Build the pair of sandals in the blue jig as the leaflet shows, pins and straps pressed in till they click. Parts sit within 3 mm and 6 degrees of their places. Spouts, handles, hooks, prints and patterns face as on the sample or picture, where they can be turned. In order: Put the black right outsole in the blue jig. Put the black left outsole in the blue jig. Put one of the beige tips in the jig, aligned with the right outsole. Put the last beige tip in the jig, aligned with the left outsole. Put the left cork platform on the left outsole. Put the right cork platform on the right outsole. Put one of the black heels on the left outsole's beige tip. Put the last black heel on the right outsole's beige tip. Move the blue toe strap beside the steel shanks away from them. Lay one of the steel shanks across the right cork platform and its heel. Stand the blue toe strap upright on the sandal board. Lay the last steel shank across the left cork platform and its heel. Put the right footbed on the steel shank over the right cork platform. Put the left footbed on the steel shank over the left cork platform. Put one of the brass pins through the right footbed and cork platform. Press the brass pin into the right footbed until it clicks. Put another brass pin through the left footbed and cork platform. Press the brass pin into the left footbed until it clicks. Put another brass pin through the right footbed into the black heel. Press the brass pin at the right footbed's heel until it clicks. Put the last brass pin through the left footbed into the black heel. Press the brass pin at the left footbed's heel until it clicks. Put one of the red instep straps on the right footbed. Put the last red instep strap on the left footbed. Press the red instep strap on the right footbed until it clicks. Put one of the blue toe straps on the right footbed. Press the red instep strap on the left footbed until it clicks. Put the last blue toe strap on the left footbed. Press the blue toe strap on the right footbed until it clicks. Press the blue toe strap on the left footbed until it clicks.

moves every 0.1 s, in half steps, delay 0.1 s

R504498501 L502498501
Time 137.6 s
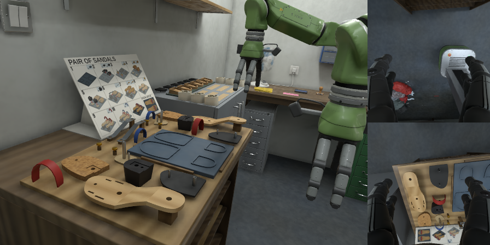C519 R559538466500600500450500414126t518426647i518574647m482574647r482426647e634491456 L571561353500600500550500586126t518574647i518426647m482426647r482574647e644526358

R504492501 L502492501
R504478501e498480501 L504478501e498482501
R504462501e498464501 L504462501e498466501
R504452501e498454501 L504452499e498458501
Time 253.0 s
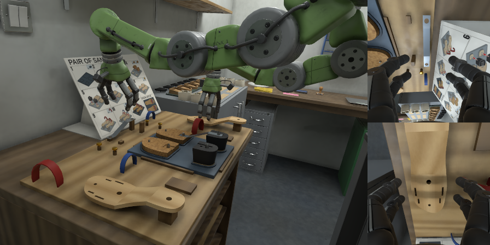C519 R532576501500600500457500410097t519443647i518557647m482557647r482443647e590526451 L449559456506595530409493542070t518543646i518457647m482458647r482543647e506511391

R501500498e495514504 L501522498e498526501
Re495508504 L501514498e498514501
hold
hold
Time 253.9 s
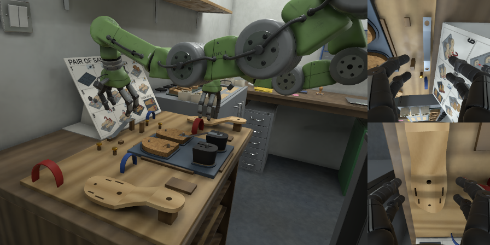C519 R532576501500600500457500410097t519443647i518557647m482557647r482443647e590528451 L449563455507595530409493542070t518543646i518457647m482458647r482543647e506516391

Lt500516503i500484502m500484502r500516502
Lt500523502i500475501m500475501r500525501
Lt500525499i500475499m500474499r500526499
Li500483498
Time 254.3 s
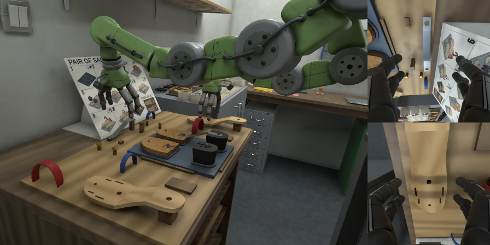C519 R532576501500600500457500410097t519443647i518557647m482557647r482443647e590528451 L449563455506595530409493542116t518566649i518434648m482434649r482566649e506516391

Lt500508498
Lm500498499
hold
R501500498 Lt500496500i500503500m500503500r500497500
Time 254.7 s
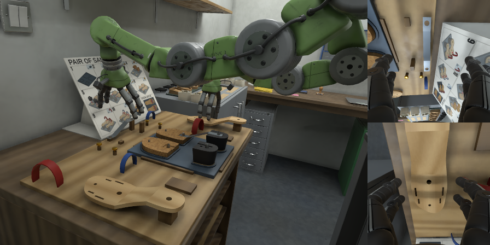C519 R532576501500600500457500410097t519443647i518557647m482557647r482443647e590528451 L449563455507595530409493542126t518574647i518427647m482426647r482574647e506516391

R501506498 L501500498t500490500i500508500m500509500r500491500
R501514498 Lt500489500i500511500m500511500r500489500
R501528498 Lt500490499i500510499m500510499r500490499
R501538498t500504500i500497500m500496500r500503500 Lt500493499i500510499m500510499r500490499
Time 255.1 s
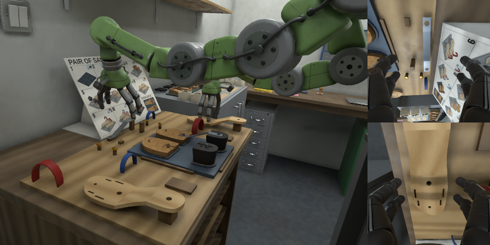C519 R532579501500600500457500410097t519443647i518557647m482557647r482443647e590530451 L449563455507595530409493542109t518562647i518437647m482438647r482563647e506516391

R501534498t500509500i500492500m500491500r500509500 Lt500495499i500510499m500511499r500490499
R501520498t500512500i500489500m500488500r500512500 Lt500495500i500512500m500512500r500489500
Ri500489498m500488497r500512498 Lt500494500i500512500m500513500r500488500
Rt500505499i500492497m500499500r500505500 Lt500493500i500513496m500513495r500487496
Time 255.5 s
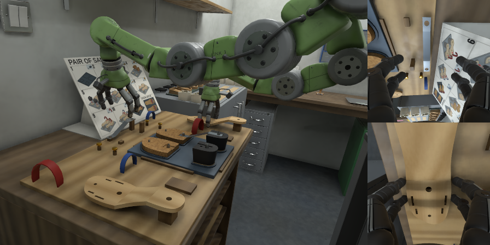C519 R532584501500600500457500410080t519453647i518549647m482549646r482451647e590533451 L449563456507595530409493542092t518556646i518448646m482449646r482552646e506516391

Rt500494499i500495497r500499500 Lt500492500i500512491m500512490r500488492
Rt500499500i500490501m500487501r500512501 Lt500492500i500513486m500513485r500487486
Rt500513500i500474499m500469497r500530497 Lt500492497i500512487m500511488r500488487
Rt500527497i500459492m500455490r500546490 Lt500491493i500511492m500511493r500489491
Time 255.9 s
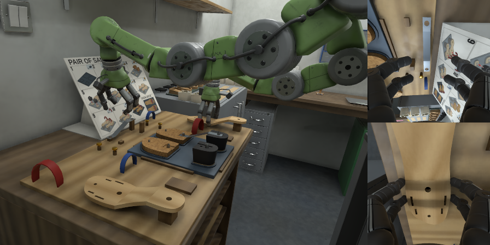C519 R532584501500600500457500410074t519453647i518543646m482546647r482451646e590533451 L449563455507595530409493542062t518545646i518467634m482468633r482533634e506516391

Rt500527496i500458489m500455488r500549488 Lt500491490i500510497m500510498r500490497
Lt500488487i500506500m500505500r500494500
Ri500460489 Lt500489490i500505500m500504500r500495500
Lt500491494i500502500
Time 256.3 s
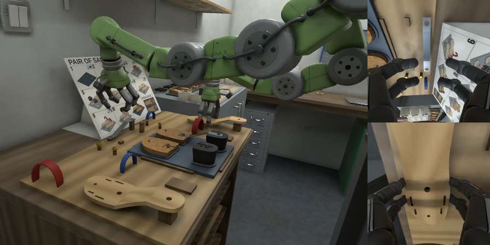C519 R532584501500600500457500410072t519454647i518541646m482545647r482451646e590533451 L449563455507595530409493542042t518533634i518476631m482476631r482525631e506516391

Lt500493498
L502500499502498499500t500494500
Lt500501500i500504498m500504498r500496498
L501498498500500500500t500498500i500501500m500501500r500499500
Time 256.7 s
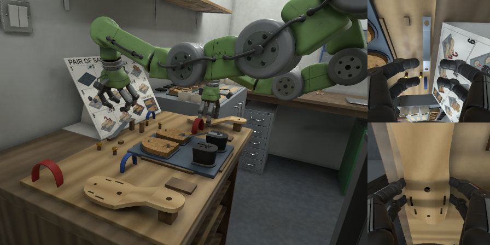C519 R532584501500600500457500410072t519454647i518541646m482545647r482451646e590533451 L449563456507595530409493541031t518524631i518478631m482478630r482522630e506516391

hold
Li500498501r500502501
Li500499500m500499500
Lm500499500r500501500
hold
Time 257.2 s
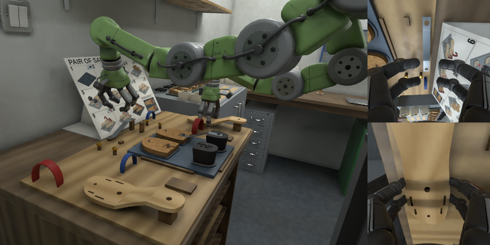C519 R532584501500600500457500410072t519454647i518541646m482545647r482451646e590533451 L449563456507595530409493541029t518523631i518478631m482478630r482522631e506515391

L503500497
L503504497
L501510498
L501524498
L501536498
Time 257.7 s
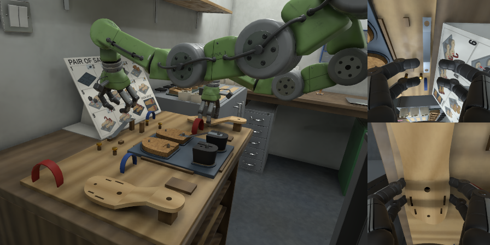C519 R532584501500600500457500410072t519454647i518541646m482545647r482451646e590533451 L449566456507595530409493541029t518523631i518478630m482478630r482523631e506516391

L501544498
L501540498
L503534497
L501528498
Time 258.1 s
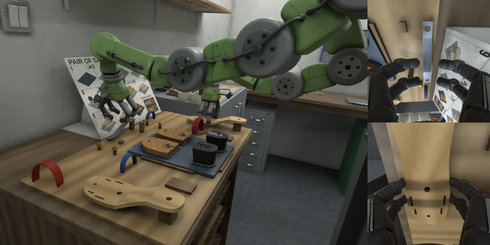C519 R532584501500600500457500410072t519454647i518541646m482545647r482451646e590533451 L449575456507595530409494541029t518523631i518478630m482478630r482523631e507518391

L501536498
L501540498
L503532497
L501518498
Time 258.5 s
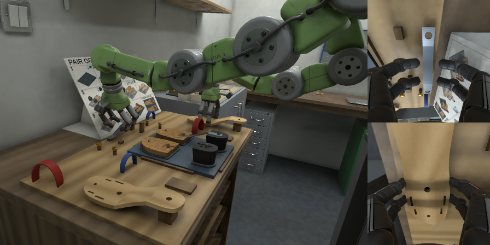C519 R532584501500600500457500410072t519454647i518541646m482545647r482451646e590533451 L449582456507595530409493541029t518523631i518478630m482478630r482523631e507519391

hold
hold
hold
L503498497
Lt500496500i500503500m500503500r500497500
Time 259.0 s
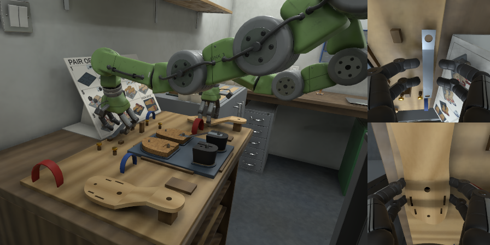C519 R532584501500600500457500410072t519454647i518541646m482545647r482451646e590533451 L449583456507595530409493541029t518523631i518478630m482478630r482523631e507520391

L503500497t500495500i500505500m500505500r500495500
L503502497t500495500r500495500
Lt500497500i500505500m500505500r500495500
Lt500498500i500505500m500505500r500495500
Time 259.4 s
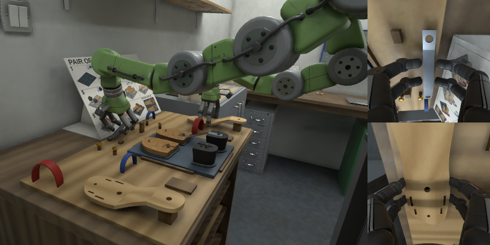C519 R532584501500600500457500410072t519454647i518541646m482545647r482451646e590533451 L449584456507595530409493541019t518518631i518482630m482482630r482518631e507520390

Lt500498500i500505500m500505500r500495500
Lt500497500i500505500m500501500r500499500
Lt500496500i500499500m500499500r500500499
Lt500496500r500500499
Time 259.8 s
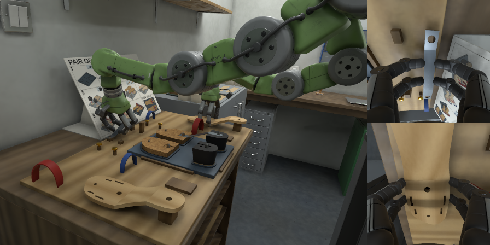C519 R532584501500600500457500410072t519454647i518541646m482545647r482451646e590533451 L449584456507595530409493541014t518515631i518486631m482484631r482516631e507520390

Lt500499499i500503498m500505498r500495498
Lt500499498i500509496m500509496r500492497
Lt500499498
Lt500497498
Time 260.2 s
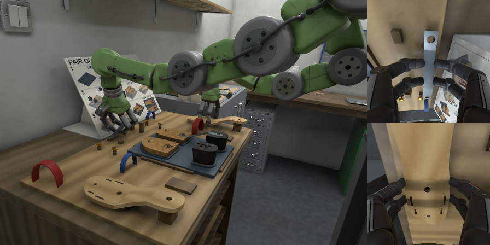C519 R532584501500600500457500410072t519454647i518541646m482545647r482451646e590533451 L449584456507595530409493541013t518516631i518487630m482486630r482515630e507520390

Li500506497m500506497
L503496497
L509484493498504501500t500496497i500506498
L521472486499514502500m500505498
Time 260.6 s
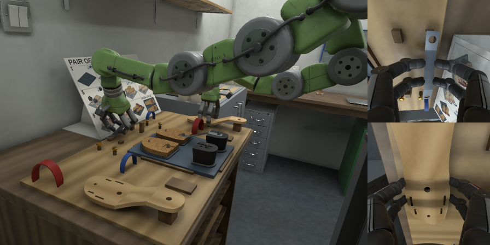C519 R532584501500600500457500410072t519454647i518541646m482545647r482451646e590533451 L449583455507595530409493541011t518515631i518488630m482486630r482515630e507520390

L545460469495534505500t500500499i500502499r500494497
L569456450491556507500r500494497
L590454435491574505500
L602460426490584503500
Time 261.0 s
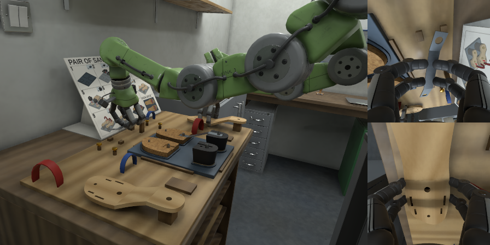C519 R532584501500600500457500410072t519454647i518541646m482545647r482451646e590533451 L463574446512597522431492572006t518513628i518491628m482487630r482515631e516528386

L607474422492588500500
L609488424495590497500
L609502424496590493500
L606510425497588490500
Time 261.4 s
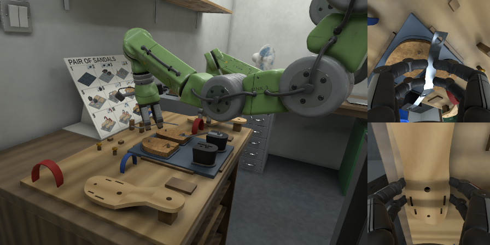C519 R532584501500600500457500410072t519454647i518541646m482545647r482451646e590533451 L485571430521597508487495599006t518513628i518491628m482487630r482515631e530529377

L600512428499582488500
L588510436500572485500
L562508456499552488500
L536506473500530492500
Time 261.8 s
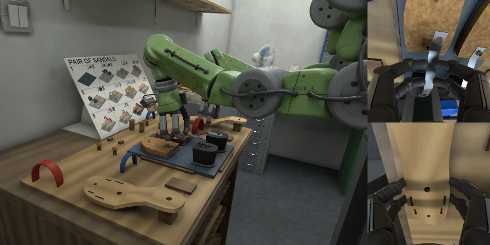C519 R532584501500600500457500410072t519454647i518541646m482545647r482451646e590533451 L503573417529596496536493593006t518513628i518491628m482487630r482515631e542523368

R500500500 L517504487499514496500
hold
hold
L501500498499500498500
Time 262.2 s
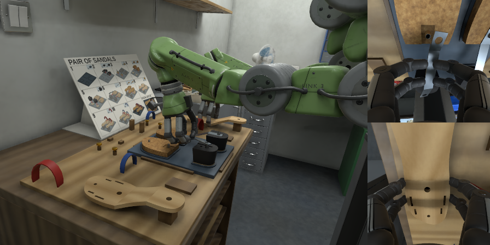C519 R532584501500600500457500410072t519454647i518541646m482545647r482451646e590533451 L505574416530595494542493591006t518513628i518491628m482487630r482515631e543522367

Rt499526496i501460488m501457488r501549488e500502500 Le498486501
hold
hold
L502498499
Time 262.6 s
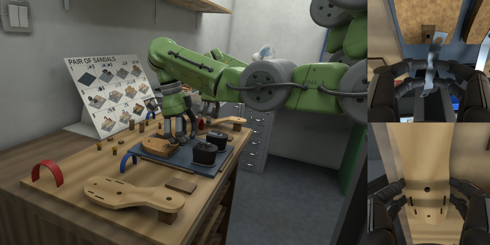C519 R532585501500600500457500410072t519454647i518541646m482545647r482451646e590533451 L506574416531595493541493591006t518513628i518491628m482487630r482515631e543520367

hold
L499500498504496499500
L501502496507492496500
L500504494510486491500
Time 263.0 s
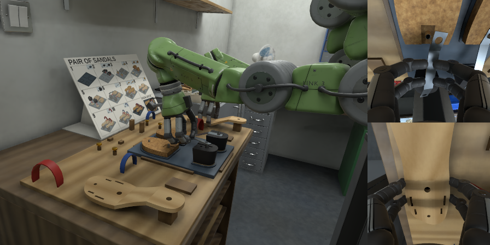C519 R532585501500600500457500410072t518454647i518541646m482545647r482451646e590533451 L505574416531595496540491591006t518513628i518491628m482487630r482515631e543521367

L500504494513482488500
L500506494515482486500
L500506494513482486500
L499504496511484487500
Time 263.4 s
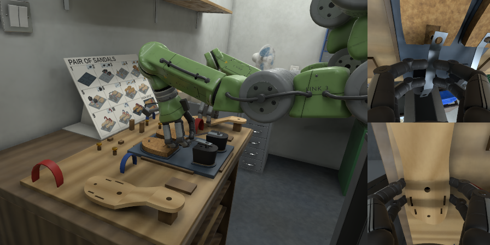C519 R532585501500600500457500410072t518454647i518541646m482545647r482451646e590533451 L506575415540591508527480594006t518513628i518491628m482487630r482515631e543524364

L499504496507490490500
L501506498505494495500
L501508498
L501514498
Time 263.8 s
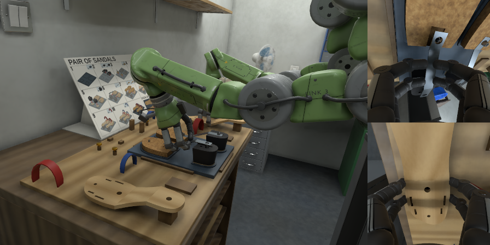C519 R532584501500600500457500410072t518454647i518541646m482545647r482451646e590533451 L505577415544588516519474595006t518513628i518491628m482487630r482515631e542528363

L502514499
L502512499
L502506499
hold
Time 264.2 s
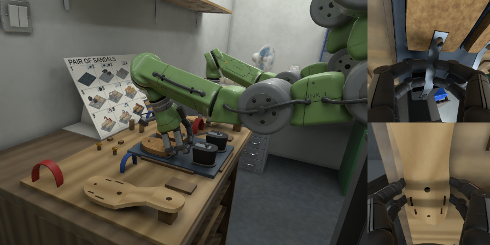C519 R532584501500600500457500410072t518454647i518541646m482545647r482451646e590533451 L505579415544588516519473595006t518513628i518491628m482487630r482515631e542529363

L501502498
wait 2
L501500498t500500501
L502498499t500502501i500497501m500500499r500498498
Lt500506502i500491503m500495501r500503499
Lt500508503i500488503m500492501r500506500
L501498498t500508502i500490502m500492501r500507500
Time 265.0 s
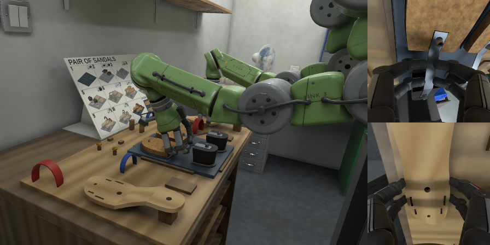C519 R532584501500600500457500410072t518454647i518541646m482545647r482451646e590533451 L505579415544588516519474595013t518516629i518487629m482485630r482516631e542529363

hold
Lt500501500i500497500
Lm500499500
hold
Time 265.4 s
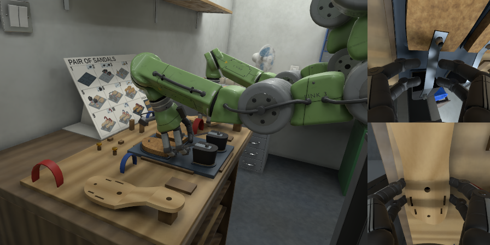C519 R532584501500600500457500410072t518454647i518541646m482545647r482451646e590533451 L505579415544588516519474595027t518522631i518478631m482478631r482522631e542529363

hold
R502498499 L502498499
R502488499e500502500 L502488499r500499500e500476500
R501472498e500472500 L501474498e500460500
R499460498 L501460498
R501460498e500456500 L501460498e498464501
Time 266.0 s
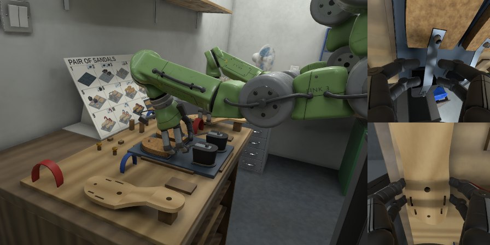C519 R532581501500600500457500410072t518454647i518541646m482545647r482451646e590529451 L505575415544588516519474595027t518521631i518478631m482478631r482521631e542523362

R502470499e500468500 L504472499e499472502
hold
R501500498
L499500498
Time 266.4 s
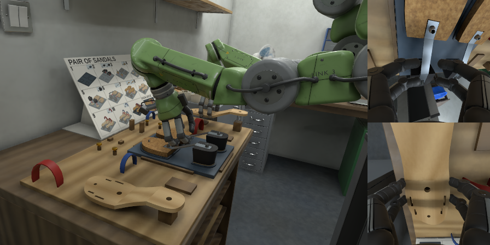C519 R532576501500600500457500410072t518454647i518541646m482545647r482451646e590525451 L506571415544588516519474595027t518521631i518478631m482478631r482521631e542519362

hold
hold
R499484490 L501498496501500502500t500504500i500496500m500496500r500505500
R492470479 L495498491499502504500t500510500i500490500m500490500r500510500
